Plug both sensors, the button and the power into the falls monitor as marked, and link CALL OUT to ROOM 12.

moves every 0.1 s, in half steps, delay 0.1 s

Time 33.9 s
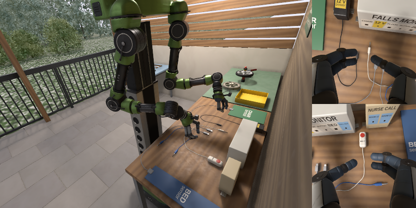C529 R544650414545582464438500422028t500477629i512522631m488522631e428601450 L607650472533591474438500422028t500523630i512478631m488478631e518609528

E588557
E589558
E567544
hold
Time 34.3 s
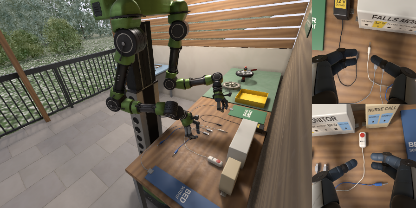C529 R544651414545582464438500422028t500477629i512522631m488522631e428601450 L607650472533591474438500422028t500523630i512478631m488478631e518609528

hold
hold
hold
hold
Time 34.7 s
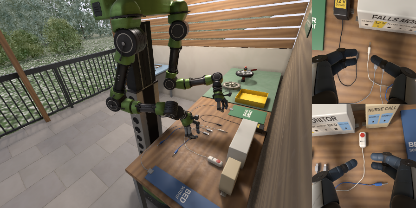C529 R544651414545582464438500422028t500477629i512522631m488522631e428601450 L607650472533591474438500422028t500523630i512478631m488478631e518609528

hold
L489512499501500502500t500499500i500501500m500501500
L478528498504500505500
L458550495506502508500
L444568494508502509500
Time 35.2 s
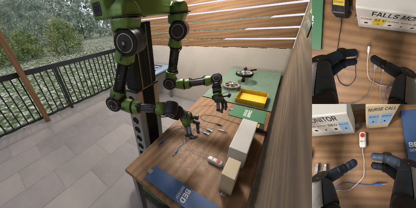C529 R544651414545582464438500422028t500477629i512522631m488522631e428601450 L604654471531592475438500422026t500522630i512479631m488479631e517609529

L433584493510502512500
L427592492510502512500
L424596492511502514500
L426596491511502514500
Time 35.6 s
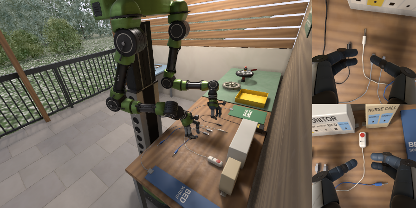C529 R544650414545582464438500422028t500477629i512522631m488522631e428601450 L592668470524595481437500423026t500522630i512479631m488479631e514607533

L434592491511502514500
L444584494511502514500
L461568496510502512500
L473550499509500511500
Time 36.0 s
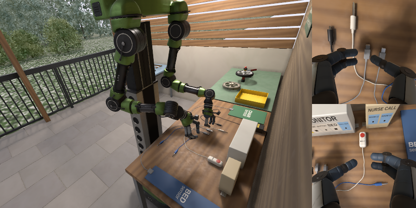C529 R544650414545582464438500422028t500477629i512522631m488522631e428601450 L582683469516598487436500423026t500522630i512479631m488479631e515607536

L486530498
hold
hold
hold
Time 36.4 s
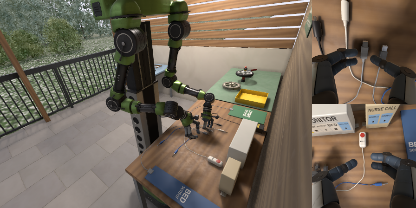C529 R544651414545582464438500422028t500477629i512522631m488522631e428601450 L581687469514598489436500423026t500522630i512479631m488479631e516608536

hold
L500502500
L500506500
L500512500
L498514501498502501500
L497514500
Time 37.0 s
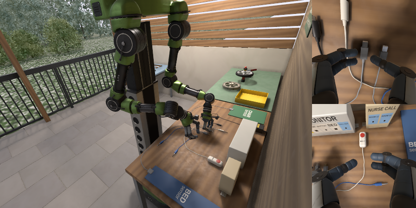C529 R544651414545582464438500422028t500477629i512522631m488522631e428601450 L581688469513598489436500423026t500522630i512479631m488479631e517608535

L498514501
L498516501
L500516500
L500514500
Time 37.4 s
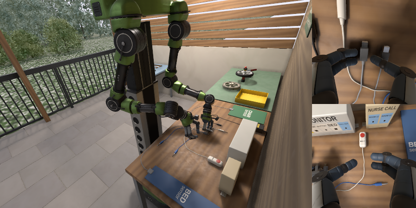C529 R544650414545582464438500422028t500477629i512522631m488522631e428601450 L580690469513598488435499424026t500522629i512479631m488479630e517608535

L500500500
hold
Lt500501501
hold
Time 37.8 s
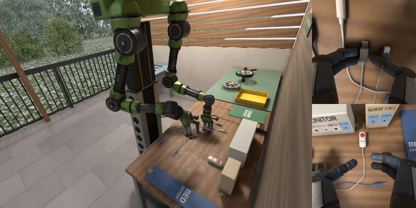C529 R544651414545582464438500422028t500477629i512522631m488522631e428601450 L581690468513598488435499424025t500522629i512479631m488479630e517608535

Lm500499501
hold
Lt500496500i500504500m500503501
Lt500495500i500505500m500504501
Lt500495500i500505500m500505500
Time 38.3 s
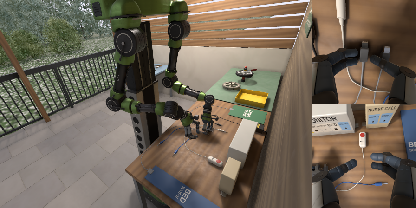C529 R544650414545582464438500422028t500477629i512522631m488522631e428601450 L581690469513598488435499424021t500519630i512481631m488481630e517608535

Lt500495500i500505500m500505500
Lt500495500i500505500m500505500
Lt500497500i500505500m500505500
Lt500496498i500503498m500502499
